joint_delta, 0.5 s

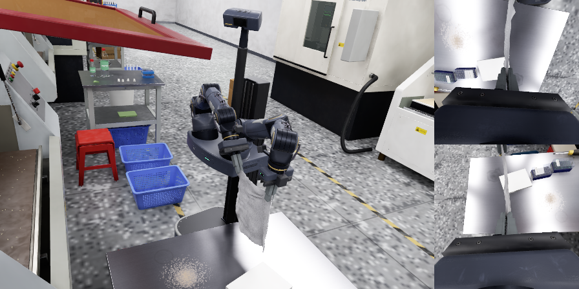R joints -66 79 -3 29 7 51 -20, 340 496 1068, 9 65 -76, 99 -14 0, 2. L joints 67 46 63 27 -59 108 -142, 368 690 1070, -1 -9 -100, -99 13 0, 3. Torso joints 523. Camera 1095 1296 1686, -56 -71 -43, -81 58 9

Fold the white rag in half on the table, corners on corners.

R500500501500500500498498 L499500500500499501498497
